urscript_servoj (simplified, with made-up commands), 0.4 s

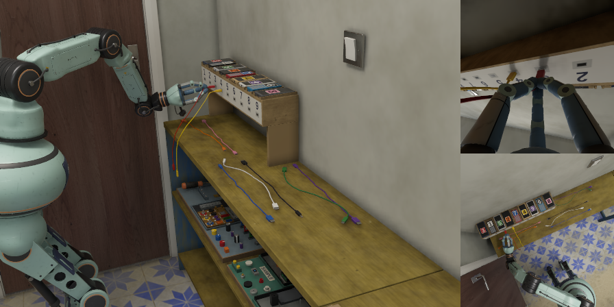R joints -35 72 73 54 -89 -66, 662 249 931, 90 -38 20, 11 65 76, 0, tips 0 -6 148, 5 3 147, -6 4 147. Torso joints 277. Base. Camera -79 -1633 1460, 38 85 -37, 90 -43 -5
servoj([-0.6139, 1.2482, 1.2710, 0.9498, -1.5461, -1.1582])
rq_move(255)
set_thumb([0.000, -0.006, 0.148])
set_index([0.005, 0.003, 0.147])
set_middle([-0.006, 0.004, 0.147])
set_torso([0.277])
set_base([0.000, 0.000, 0.0000])

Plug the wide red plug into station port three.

servoj([-0.6329, 1.1741, 1.2955, 1.0785, -1.4216, -0.8224])
rq_move(237)
set_thumb([0.000, 0.009, 0.139])
set_index([-0.013, -0.008, 0.135])
set_middle([0.012, -0.007, 0.135])
